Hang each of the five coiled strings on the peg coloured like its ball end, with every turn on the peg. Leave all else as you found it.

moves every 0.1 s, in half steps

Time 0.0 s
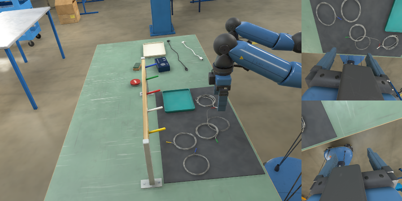C537 R588670544500600500507500600094e661629516 L550646435500600500507500600094e623612414

R500500500500500500497 L500500500500500500494
R496498495500498500500 L495500491501498504500
R488494490500494500490 L488502479502496512477
R475490477500488500500 L475506456502490518500
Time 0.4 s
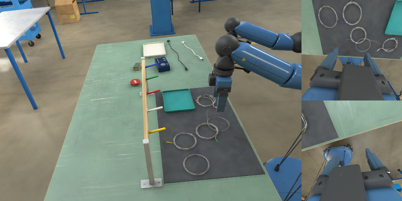C537 R586670543500600500504500600084e660629516 L548646431494600501505499600074e624613412

R461484463500480500487 L459512428503484525469
R443478449500472500500 L447516407501480527500
R425474434500464500486 L442516394501478527474
R414470427500458500500 L442518389501478521500
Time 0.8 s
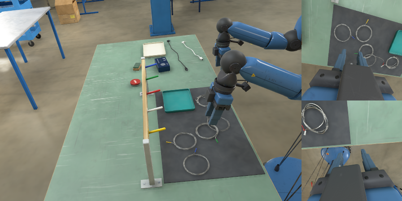C537 R572665530500600500480500598057e650625514 L536649410475597500489497599031e627617404

R410468424500456500487 L444522388502476512486
R414470427498458501500 L452526403503480497500
R422472433498462501500 L467528423504484475500
R431474440501466502492 L481524443504488464500
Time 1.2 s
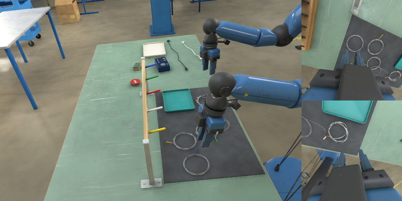C537 R553658514501600500451500587038e633616510 L527656390484599499475497597022e618610396

R438478448501472502500 L493516469502494465500
R453482460498478501500 L501508487501498474500
R471486474498484501500
R486492486 L504496500499500498500
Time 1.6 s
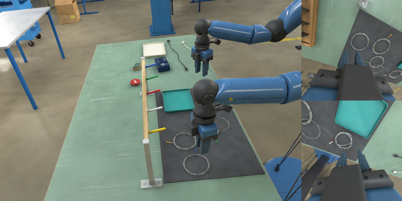C537 R544655506501600500438500578036e623608506 L527658387500600500473500596022e607597393

R496496495501496502500
R500498500501498502497
hold
hold
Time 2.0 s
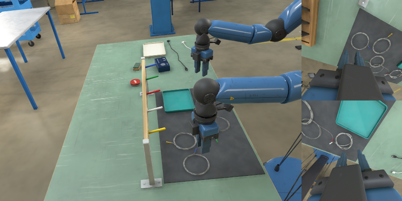C537 R544655506500600500437500578036e623607505 L527657387500600500473500596022e607598393

hold
L500500500
R500498500
hold
hold
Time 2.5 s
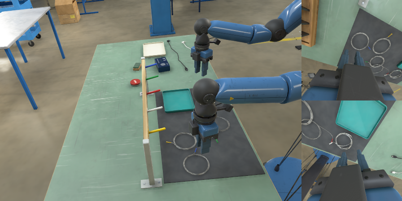C537 R543655506500600500437500578033e623607505 L527657387500600500473500596022e607598393

hold
R500502500 L500502500
R500512500e500512500 L500512500e498510501
R502526499e500528500 L500526500e500526500
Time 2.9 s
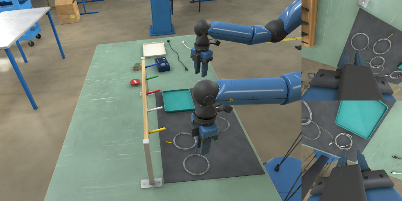C537 R544657506500600500437500578033e623608505 L527660387500600500473500596022e607598393

R502540499e501538502 L500540500e500538500
R500548500e501540502 L500550500e500540500
R500544500e501540502 L500544500e500538500
R500538500e500538500 L502536499e500538500
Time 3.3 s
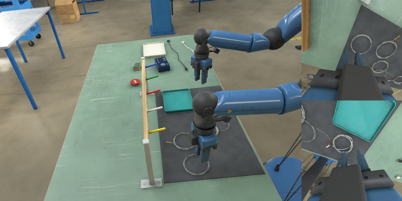C537 R543667506500600500437500578033e623617505 L527670387500600500473500596022e607607393

R501536502e498538501 L502534499e500538500
R501536502e498538501 L503538501e500538500
R500534500e498538501 L501536502e498538501
R500538500e500540500 L500538500e498538501
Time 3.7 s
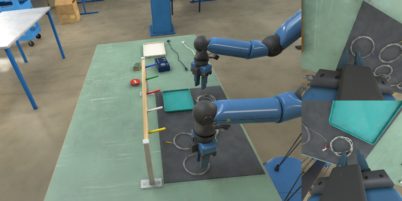C537 R544676506500600500437500578033e623625506 L527678387500600500473500596022e607615393

R500538500e500540500 L500538500e500538500
R502530499e498538501 L500530500e500538500
R502516499e498530501 L500516500e500530500
hold
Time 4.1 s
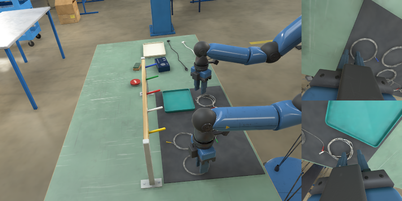C537 R544681506500600500437500578033e623633505 L527684387500600500473500596022e607624393

hold
hold
hold
hold
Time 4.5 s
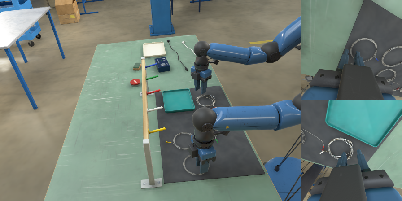C537 R544681506500600500437500578033e623633505 L527684387500600500473500596022e607624393

L502504499
R500500500 L502506499
L500508500
L500510500
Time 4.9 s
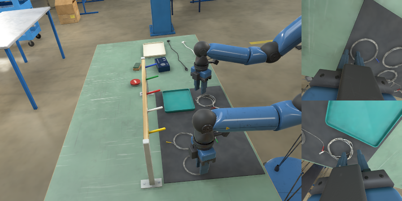C537 R544681506500600500437500578033e623633505 L527685387500600500473500596022e607624393

L502510499
L502510499
L500510500500498500500
L500510500
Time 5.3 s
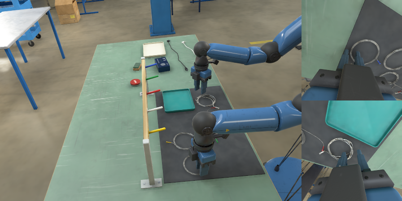C537 R544681506500600500437500578033e623633505 L527688387500600500472500596022e607624393

L502510499
L502512499
L500512500
L500510500
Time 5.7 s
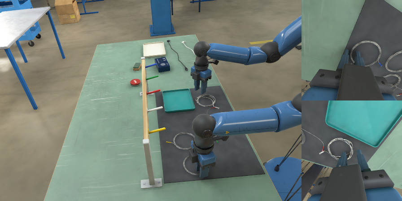C537 R544681506500600500437500578033e623633505 L527690387500600500472500596022e607623393

L500510500
L500510500
L500510500
L500500500
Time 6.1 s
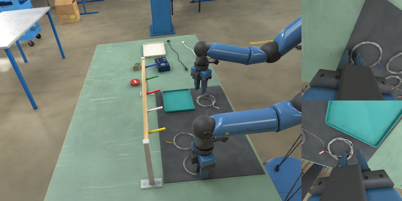C537 R544681506500600500437499578033e623633505 L527692387500600500472500596022e606623393

hold
hold
hold
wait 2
L502500499500500500478
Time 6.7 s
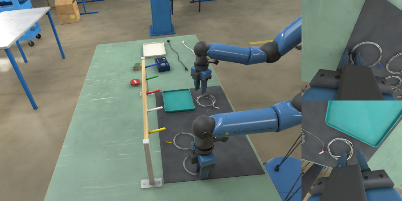C537 R544681506500600500437500578033e623633505 L527692387500600500472500596022e606623393

hold
hold
hold
L500500500
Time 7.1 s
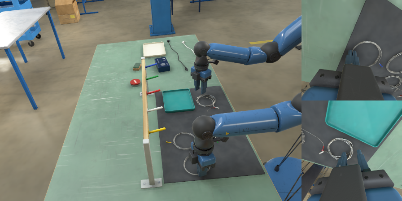C537 R544681506500600500437500578033e623633505 L527692387500600500472500596001e606623393

hold
hold
L506496500500504500500
L517494500500508500500
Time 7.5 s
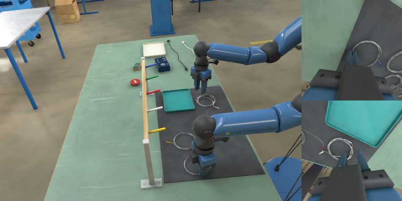C537 R544681506500600500437500578033e623633505 L528691387500600500474500597001e607624393

L533494498500514500500
L551494498500520500500
L570496504500526500500
L583500510499532498500
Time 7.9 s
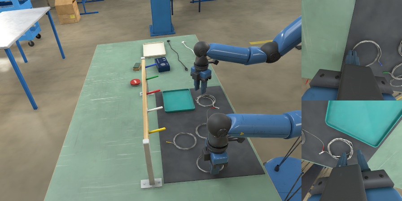C537 R544681506500600500437500578033e623633505 L541690388500600500491500600001e618636393

L584502525499532498500
L578502538500530500500
L563504539500524500500
L548504533501516497500
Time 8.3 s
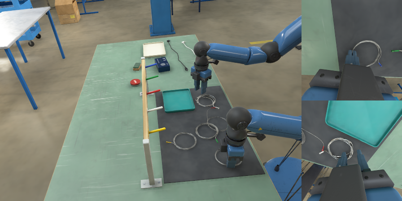C537 R544681506500600500437500578033e623633505 L556691395500600500511500599001e634647397

L532502524501510497500
L518502515500506500521
L508500505500504500500
hold
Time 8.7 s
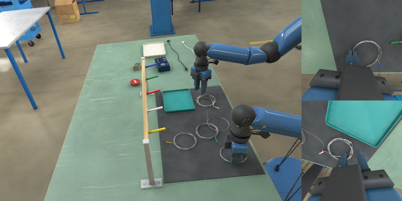C537 R544681506500600500437500578033e623633505 L560691398500600500516500599001e638650398

hold
hold
hold
hold
hold
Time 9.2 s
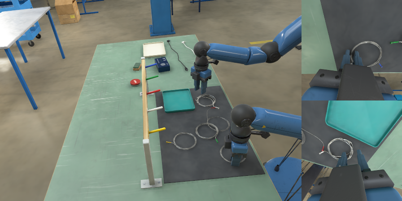C537 R544681506500600500437500578033e623633505 L560691398500600500516500599022e638650398

hold
hold
hold
hold
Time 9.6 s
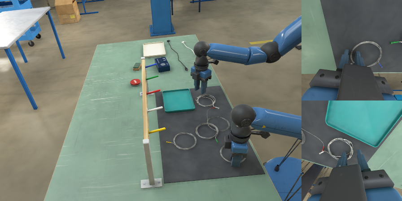C537 R544681506500600500437500578033e623633505 L560691398500600500516500599022e638650398

L498490501
L492478503500496504500
L472468517500480506500
L452464532502462506500
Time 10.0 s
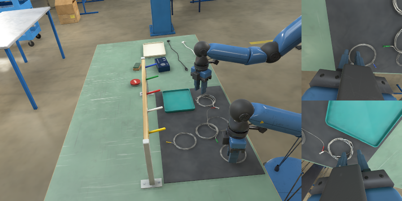C537 R544681506500600500437499578033e623633505 L555686400497600500505500600022e636648398

L436476545503446501500
L426490553501434497500
L423496556501430497500
L423496556501430497500
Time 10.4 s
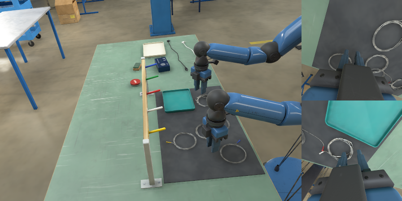C537 R543681506500600500437500578033e623633505 L539684412499600500456500590022e621638403

L428498552501436497500
L434500548502444499500
L449502536502460499500
L468502522500480500500
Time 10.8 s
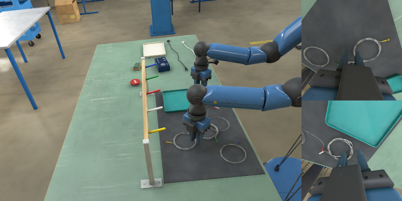C537 R544681506500600500437500578033e623633505 L526684421501600500427501568022e605621409

L485502512501492502500
L495500504
hold
hold
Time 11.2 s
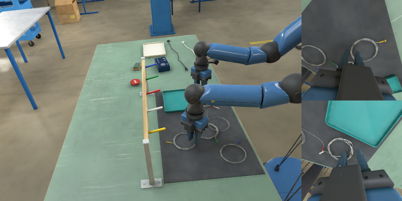C537 R544681506500600500437500578033e623633505 L525684422500600500425500566022e603617410

L499508498
L499518498
L499528498
L499532498
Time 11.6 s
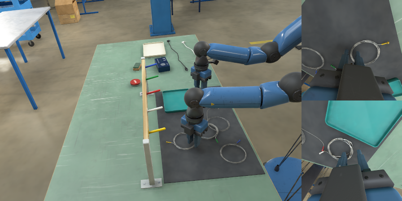C537 R544681506500600500437500578033e623633505 L524689422500600500425500567022e602616410

L500524500
L500514500498500501478
hold
L500500500500500500500
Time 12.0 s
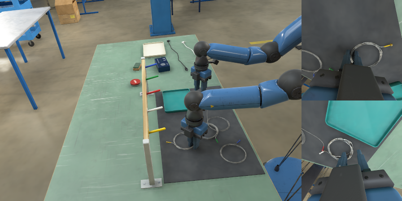C537 R544681506500600500437500578033e623633505 L524692422500600500425500567007e601614410

hold
hold
hold
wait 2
L500490500501506504500
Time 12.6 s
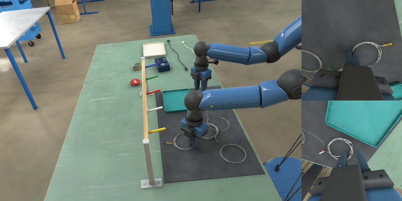C537 R544681506500600500437500578033e623633505 L524692422500600500425500567003e601614410

L498478501502512510500
L496460501502522516500
L494442502502530523500
L494424502500540530500
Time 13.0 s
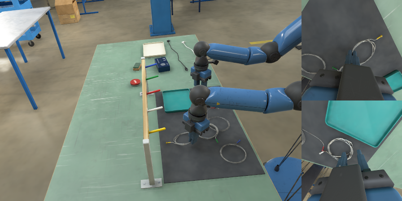C537 R544681506500600500437500578033e623633505 L523683422488599502437491577003e609626409

L492408501496548536500
L490402497494552541500
L488404490490556542500
L482412481484556542500
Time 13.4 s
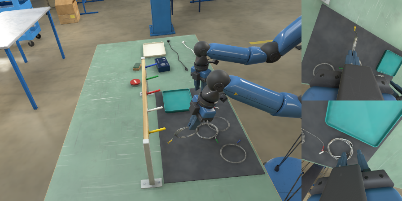C537 R544681506500600500437500578033e623633505 L521662421461592508477482596002e619636406

L479422472477554541500
L478434463472554540500
L476442453470552539500
L476446447467550538500
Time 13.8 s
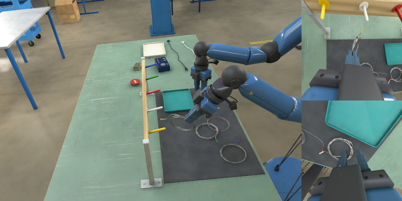C537 R544681506500600500437500578033e623633505 L516647413439578511521502598002e623640402

L476450445463550537500
L476452445459546539500
L476452445459542539500
L480456450459536534500
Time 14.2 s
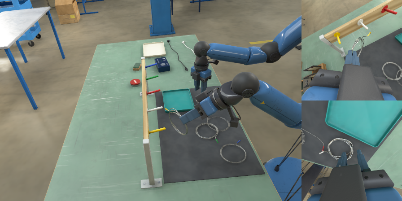C537 R544681506500600500437500578033e623633505 L511636401423562515547540579002e624641395

L483464459464528530500
L487474471474520522500
L493484481482512515500
L497490491490506508500
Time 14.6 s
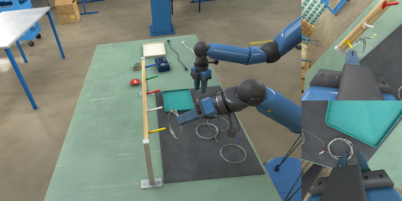C537 R544681506500600500437500578033e623633505 L508630394416551516550563559002e625642392

L499496496
hold
hold
hold
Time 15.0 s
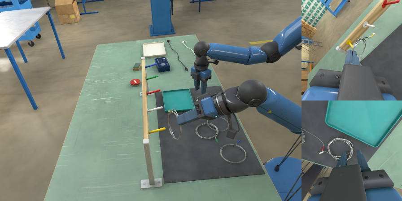C537 R544681506500600500437500578033e623633505 L508630393415551516550565558002e625642392

hold
hold
L493500498
L484504497
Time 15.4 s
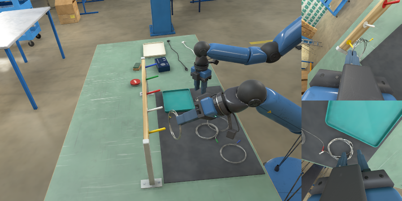C537 R544681506500600500437500578033e623633505 L507630393415551516550564558002e625641392

L469508497
L453510494501500502500
L442512492
L439518490
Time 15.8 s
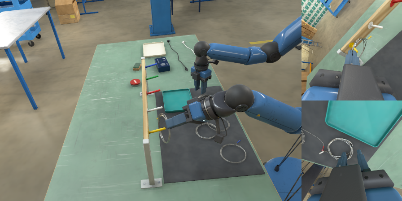C537 R544681506500600500437500578033e623633505 L497632392415550517550565558002e619637391

L453526489
L472532487
L487532488
L495528491
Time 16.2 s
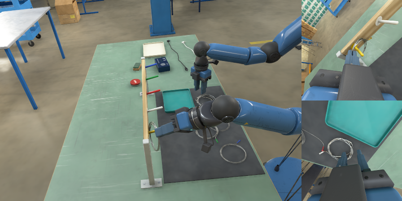C537 R544681506500600500437500578033e623633505 L489639389415550517549565558002e615633390

L498520494
L499512496500500500520
hold
hold
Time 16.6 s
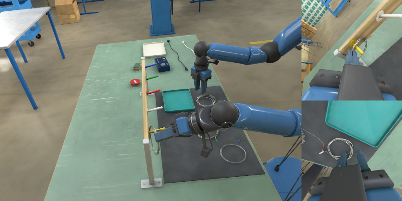C537 R544681506500600500437500578033e623633505 L489642389415550517549565558002e616633389

L501500497
hold
hold
hold
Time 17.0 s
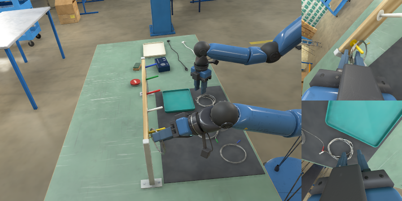C537 R544681506500600500437500578033e623633505 L489643388415550517549565558022e616633389

hold
hold
hold
hold
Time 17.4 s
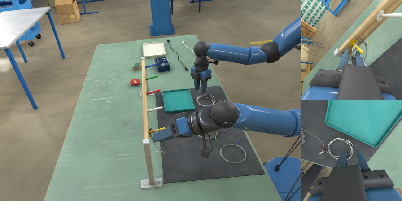C537 R544681506500600500437500578033e623633505 L489642388415550517549565558022e616633389

L501498502
hold
hold
L502498499
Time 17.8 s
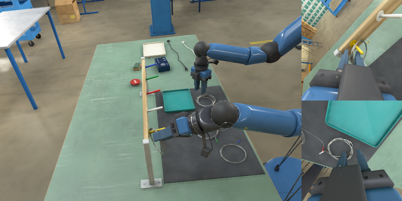C537 R544681506500600500437500578033e623633505 L489642388415550517549565558022e616633389

hold
hold
hold
hold
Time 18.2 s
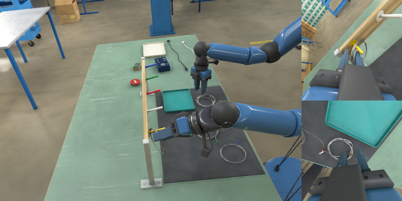C537 R544681506500600500437500578033e623633505 L489642388415550517549565558022e616633389

hold
hold
R500512500 L511496500
R500526500 L522494501
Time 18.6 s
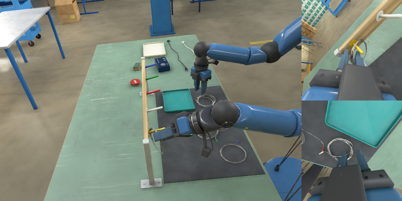C537 R543682506500600500437500578033e623633505 L490642388415550517549565558022e616634389

R501536502 L540490500
R501540502 L559482498
R502532499498500501500 L575472490
R502520499498500501466 L583462476
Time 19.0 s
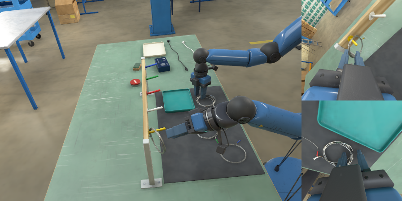C537 R543690506500600500437500578033e624634506 L502638387415550516549565558022e625641389

L583452454
R500502500 L577444436
L566446431
L555452440
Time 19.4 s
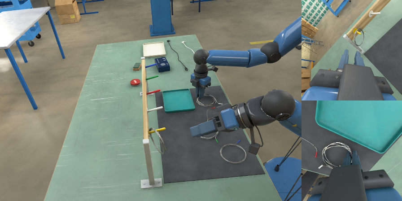C537 R544691506500600500437500578005e624634506 L519627375415550516549565558022e631645384

L538466458
L521478477500502500500
L509490488
hold
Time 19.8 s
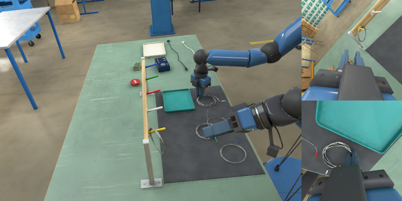C537 R544692506500600500437500578005e624634506 L525621369415550517550565558022e632644380

hold
hold
hold
R500490500499500503500
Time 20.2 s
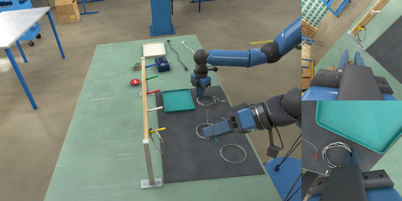C537 R544692506500600500437500578005e624634506 L525621369415550517550565558022e632644380

R497476499498498505500
R497454499496494512500
R497432499494492517500
R495408498493492522500
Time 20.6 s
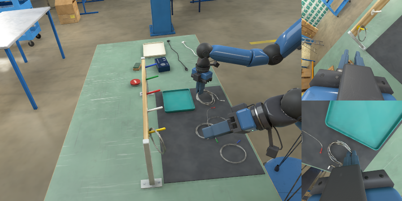C537 R543682506491600496434497575005e627637506 L525622369415550517550565558022e632644380

R491390493491490527500
R483386476489486534500
R473392455490482538500
R460414425493482539500
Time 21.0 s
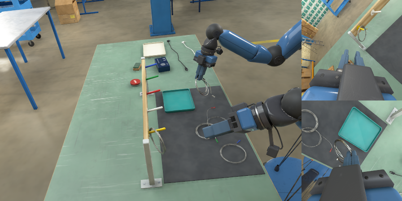C537 R540660502470595489430487570005e629639506 L525621369415550517550565558022e632644380

R448438400495482538500
R444454388495482538500
R443460387497484537500
R445464386497484537500
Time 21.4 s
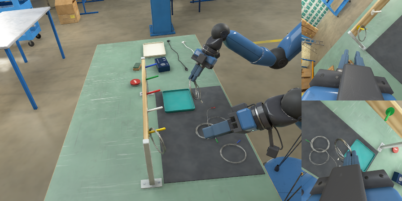C537 R527646477445580479428466560005e629638498 L525622369415550517550565558022e632644380

R445464386499486537500 L503498501
R445464386499486539500
R446462388499486539500
R449462391501488538500
